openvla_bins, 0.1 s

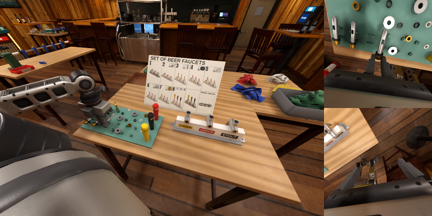R 423 88 126, 0 74 67, 82 38 -42, 110. L -267 70 495, -1 77 64, 96 20 -22, 17. Base. Head 34 42. Camera 461, 0 -74 -67

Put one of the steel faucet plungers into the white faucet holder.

128 128 128 128 128 128 255 143 124 119 128 128 128 0 128 128 128 128 128
